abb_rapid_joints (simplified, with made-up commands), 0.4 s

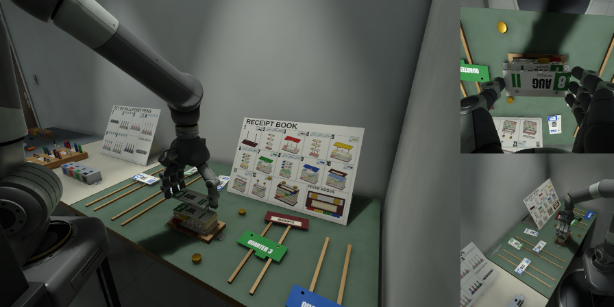R joints 66 -1 13 132 -14 58 -131, 279 -279 115, 1 1 -100, 48 88 2, 121, tips 0 -73 176, 30 71 178, 0 71 178, -30 71 178. Torso joints 623. Base. Camera -286 -435 449, 93 7 -35, 7 -100 -3
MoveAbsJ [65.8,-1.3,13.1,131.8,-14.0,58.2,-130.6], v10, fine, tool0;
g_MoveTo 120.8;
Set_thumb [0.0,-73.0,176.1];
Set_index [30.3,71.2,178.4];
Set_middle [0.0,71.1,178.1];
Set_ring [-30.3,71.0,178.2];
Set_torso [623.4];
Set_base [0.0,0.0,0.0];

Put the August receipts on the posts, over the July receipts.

MoveAbsJ [65.3,1.9,12.9,133.7,-13.1,52.1,-128.0], v80, fine, tool0;
g_MoveTo 106.1;
Set_thumb [0.0,-65.8,176.9];
Set_index [30.3,69.3,178.9];
Set_middle [0.0,66.0,179.0];
Set_ring [-30.3,68.0,178.6];
Set_base [0.1,0.0,0.0];
